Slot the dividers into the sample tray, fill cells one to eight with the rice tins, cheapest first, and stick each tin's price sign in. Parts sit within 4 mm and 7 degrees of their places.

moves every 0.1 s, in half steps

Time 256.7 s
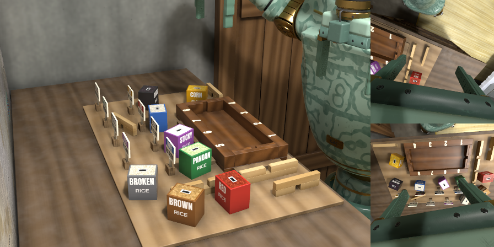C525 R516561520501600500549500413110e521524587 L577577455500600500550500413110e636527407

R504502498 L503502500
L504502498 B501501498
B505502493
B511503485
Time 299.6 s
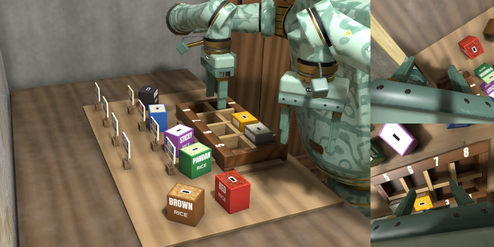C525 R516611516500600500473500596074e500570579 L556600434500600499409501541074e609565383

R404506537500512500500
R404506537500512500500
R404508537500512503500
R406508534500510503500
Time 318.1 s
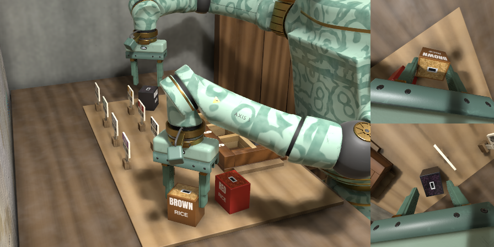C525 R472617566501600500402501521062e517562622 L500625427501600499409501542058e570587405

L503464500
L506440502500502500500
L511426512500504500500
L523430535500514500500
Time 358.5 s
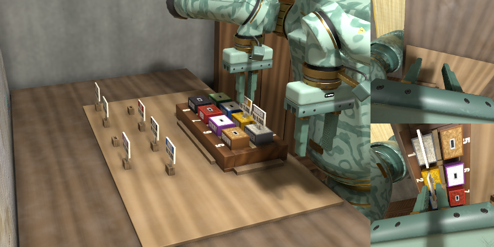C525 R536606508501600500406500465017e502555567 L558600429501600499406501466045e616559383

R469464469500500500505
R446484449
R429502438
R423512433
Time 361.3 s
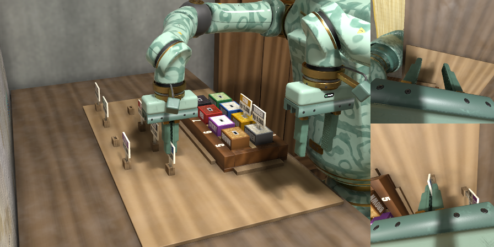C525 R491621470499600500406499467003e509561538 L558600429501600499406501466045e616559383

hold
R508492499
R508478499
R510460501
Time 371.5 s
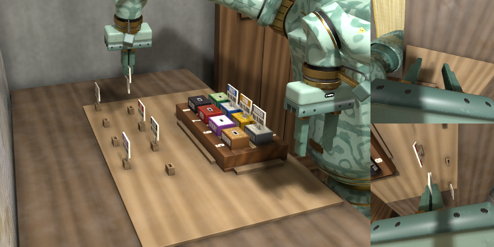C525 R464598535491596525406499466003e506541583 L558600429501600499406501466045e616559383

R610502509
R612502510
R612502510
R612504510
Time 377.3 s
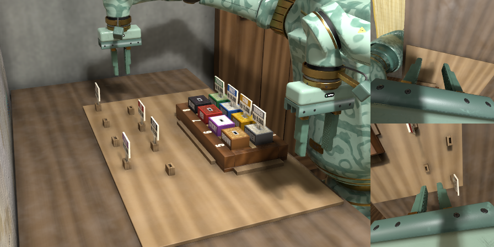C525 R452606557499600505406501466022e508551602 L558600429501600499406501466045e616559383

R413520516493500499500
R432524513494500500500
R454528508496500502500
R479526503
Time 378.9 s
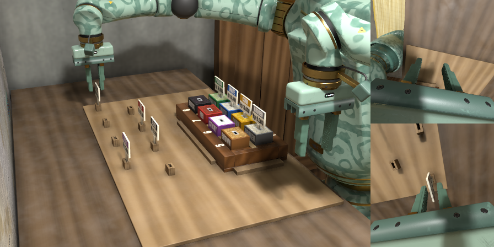C525 R434620561501600501406501466022e503560590 L558600429501600499406501466045e616559383

R507512498
hold
hold
R508500499500500500478
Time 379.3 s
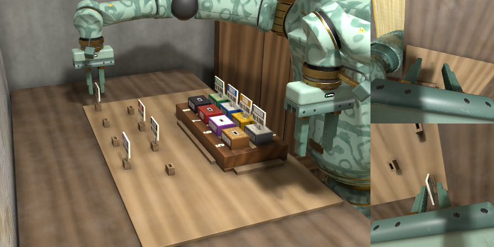C525 R434621561500600500406501466022e502561590 L558600429501600499406501466045e616559383

hold
hold
hold
R507492498
R507478498
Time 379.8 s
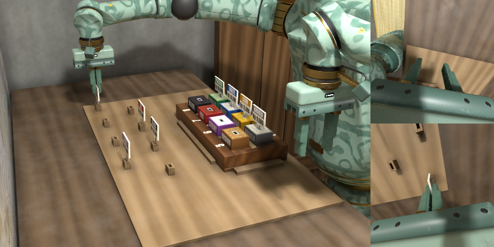C525 R435621561501600500406501466003e502561590 L558600429501600499406501466045e616559383

R507462498
R508452499
R512440495
R517424489
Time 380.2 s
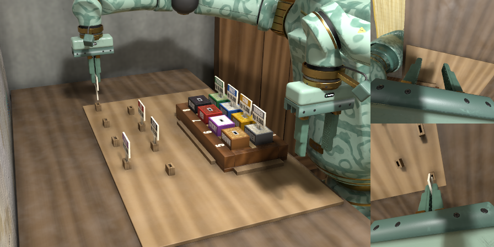C525 R435611561500600500406500466003e503556590 L558600429501600499406501466045e616559383

R535424474
R559440455
R577466440
R588488430
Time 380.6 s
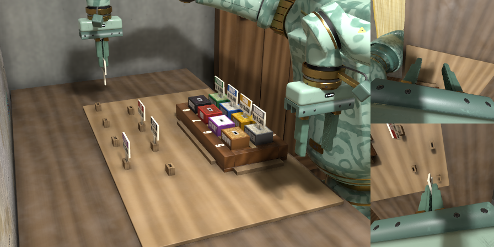C525 R444598553500600501406500466003e506548593 L558600429501600499406501466045e616559383

R590500427501500498500
R593504427
R592502426
R592502426498500499500
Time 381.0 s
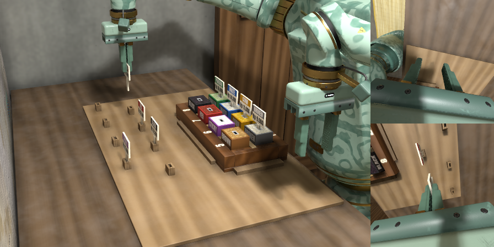C525 R463598538499600501406500466003e507547595 L558600429501600499406501466045e616559383

R592504426
R592504426
R592504426
R590504424
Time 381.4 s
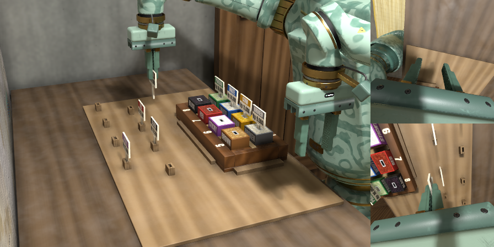C525 R481598524500600501406500466003e505547590 L558600429501600499406501466045e616559383

R590504424
R590504424e488518461
R592502426
R590502427
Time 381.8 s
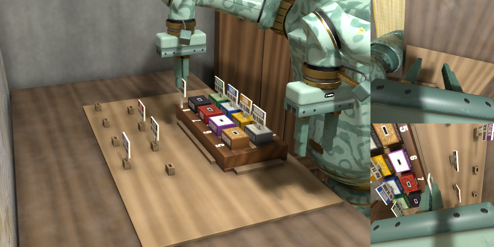C525 R499599509500600501406500466003e503548578 L558600429501600499406501466045e616559383

R589502426
R589504426
R586506429
R581508432
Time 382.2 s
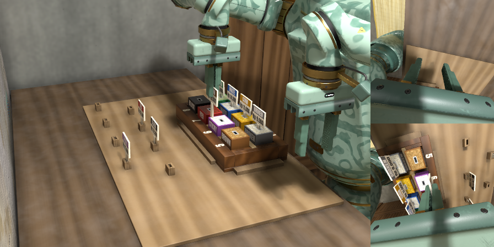C525 R517599494500600501406500466003e504548561 L558600429501600499406501466045e616559383

R569512443
R550520459
R528522476
R511514491498500499500
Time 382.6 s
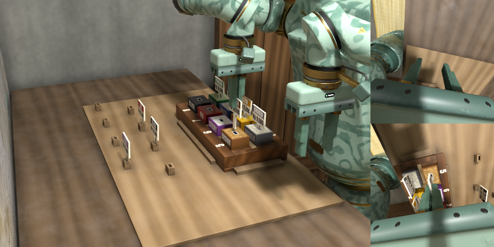C525 R528602486500600501406500466003e506550550 L558600429501600499406501466045e616559383

hold
hold
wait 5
R501502498
hold
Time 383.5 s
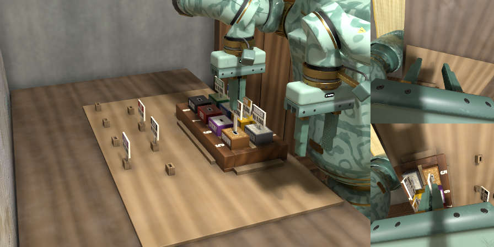C525 R528603486501600500406501466003e506551550 L558600429501600499406501466045e616559383

R501508498
R504514498
R504518498
R503520497
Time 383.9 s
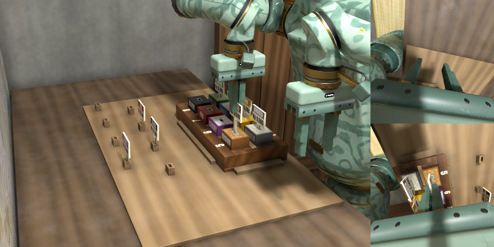C525 R528605486501600500406501466003e506552550 L558600429501600499406501466045e616559383

R501522498
R501526498
R501524498
R504520498
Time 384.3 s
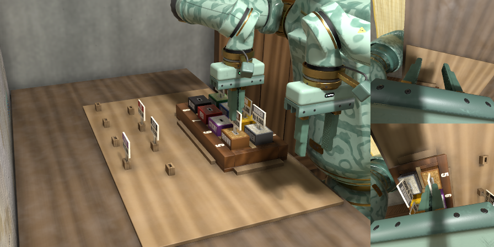C525 R528610486501600500406501466003e505555550 L558600429501600499406501466045e616559383

hold
hold
hold
R501502498500498500514
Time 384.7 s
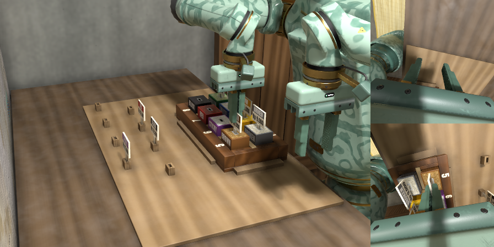C525 R528611486500600500406500466003e505556550 L558600429501600499406501466045e616559383

hold
R503502497500500500500
hold
R503498497
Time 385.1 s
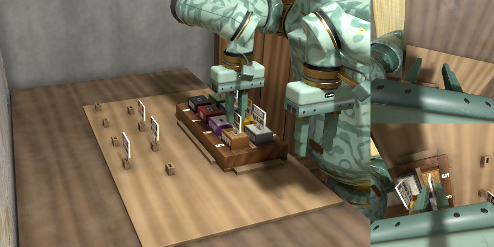C525 R528611486501600500406501466017e505556550 L558600429501600499406501466045e616559383

R501484498
R501466498
R491454498
R477454496497502500505
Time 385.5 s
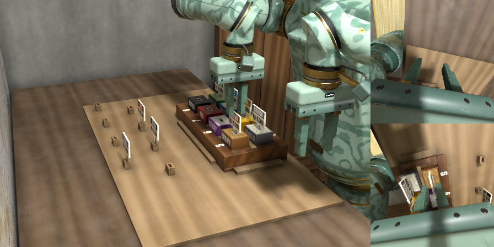C525 R527605486500600500406500466017e506552551 L558600429501600499406501466045e616559383

R447468492493502499500
R419486487491500498500
R404498484490500497500e485522542
R401504484488500495500
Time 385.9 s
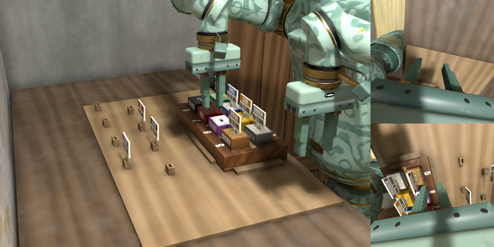C525 R512600483502600494406500467022e505551555 L558600429501600499406501466045e616559383

R401506484488500495500
R401508484488500498500
R399508486488500498500
R399508486488500498500
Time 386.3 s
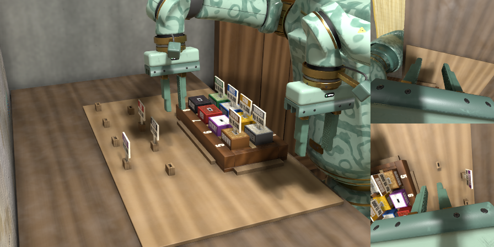C525 R491601480506599486406501466022e504554556 L558600429501600499406501466045e616559383

R401510484488500498500
R405514483488500498500
R418524486490500499500
R435536490493500499500
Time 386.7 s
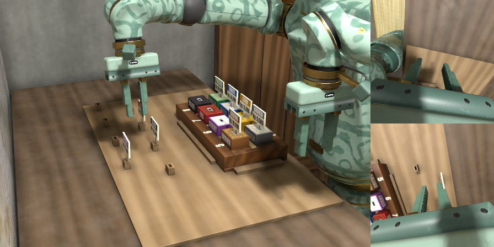C525 R471604477508597479406501466022e505557549 L558600429501600499406501466045e616559383

R461544493494500500500
R483542496
R497528497
hold
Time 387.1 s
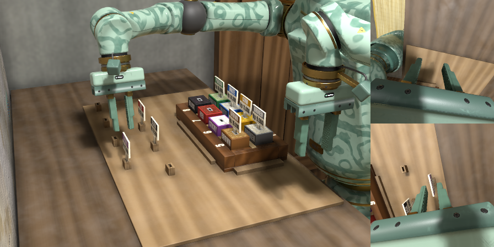C525 R465611476509597476406500466022e506562545 L558600429501600499406501466045e616559383

hold
hold
R504502501
hold
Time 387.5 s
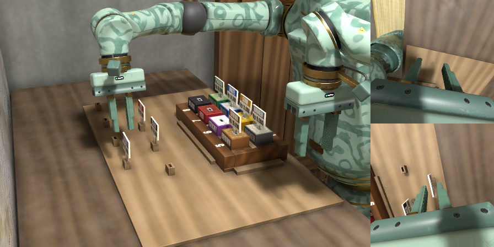C525 R465612476508597476406500466022e506562545 L558600429501600499406501466045e616559383

R506508500
R506518500498500499500
R507530501
R506536500
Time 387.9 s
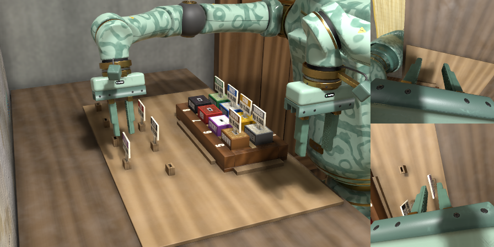C525 R465615476509597476406500466022e505564546 L558600429501600499406501466045e616559383

R506536500
R504530501
R504520501
hold
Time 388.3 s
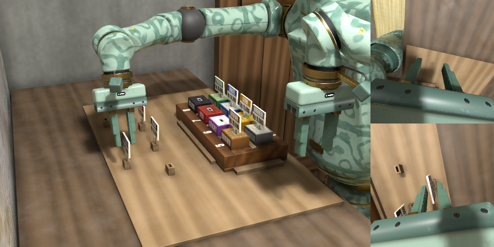C525 R465621476509597476406500466022e505567547 L558600429501600499406501466045e616559383

hold
R504500498500500500478
hold
hold
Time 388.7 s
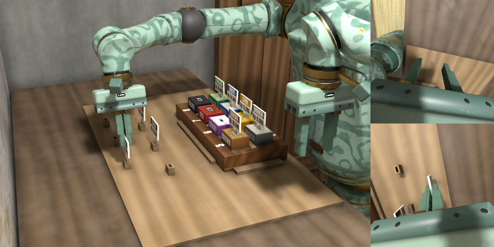C525 R465621476509597476406500466003e505567547 L558600429501600499406501466045e616559383

hold
R504498501
R504484501
R504468501
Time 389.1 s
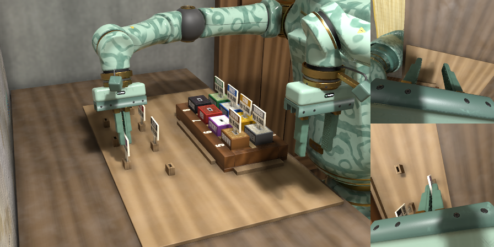C525 R465619476509597476406500466003e505567547 L558600429501600499406501466045e616559383

R512458502
R522454508
R549456520
R577462533
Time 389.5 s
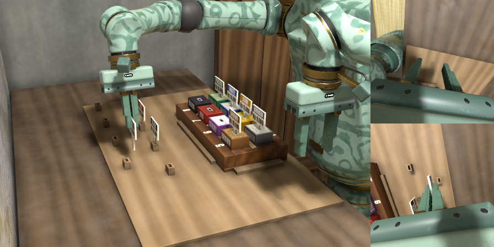C525 R472610479508597475406500467003e503561552 L558600429501600500406501466045e616559383

R597470543e481500594
R603476545
R606480545503498497500
R608480546
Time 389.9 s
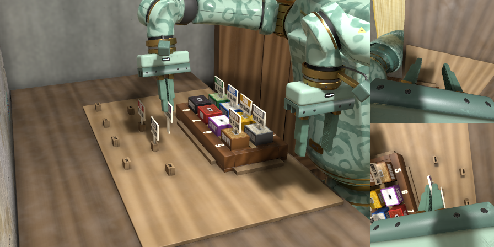C525 R492604489509597475406500466003e501560569 L558600429501600500406501466045e616559383

R608480546
R608480546
R603484542
R596488539
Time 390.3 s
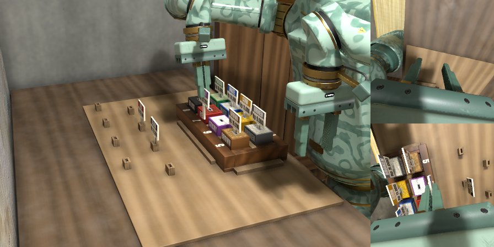C525 R513600499509597476406500466003e501559580 L558600429501600500406501466045e616559383

R575502529
R551514520
R528516508
hold
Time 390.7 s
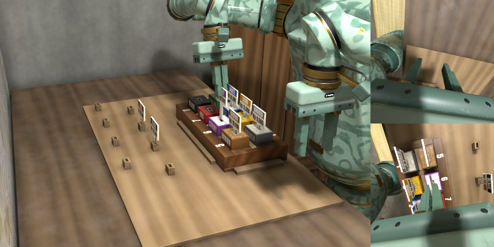C525 R522602503510597476406501466003e501560582 L558600429501600499406501466045e616559383

hold
R504500498
hold
R504502498
R503504497
R503510497
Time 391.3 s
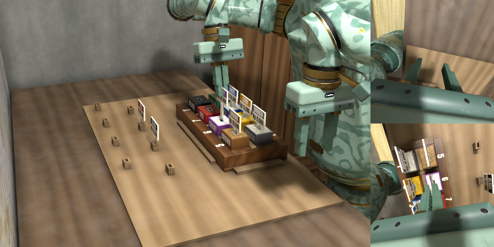C525 R522602503510597476406501466003e501560582 L558600429501600499406501466045e616559383

R501514498
R503518500
R504520498
R503524497
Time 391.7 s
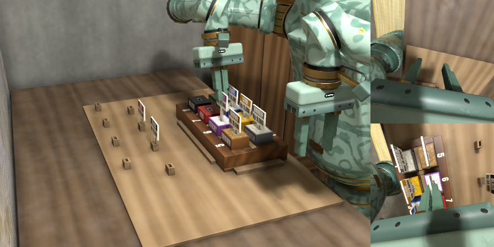C525 R522605503510597476406501466003e501562583 L558600429501600499406501466045e616559383

R503526497
R504522498
R503518500
hold
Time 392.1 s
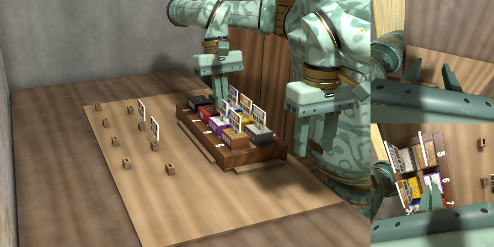C525 R522610503510597476406501466003e501565583 L558600429501600499406501466045e616559383

R503504497
hold
hold
R503502500502500501514
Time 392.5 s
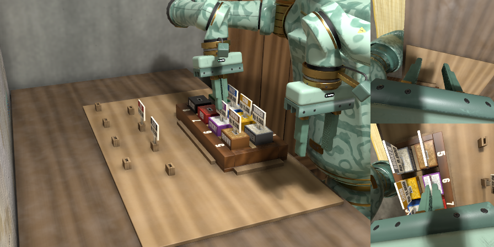C525 R522610503510597476406502466003e501565583 L558600429501600499406501466045e616559383

hold
hold
R503500497
R503498497
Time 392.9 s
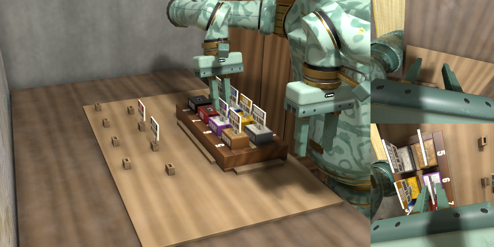C525 R522610503510597477406501466017e501565583 L558600429501600499406501466045e616559383

R504482498
R504466498
R497452500
R484450507503500500505
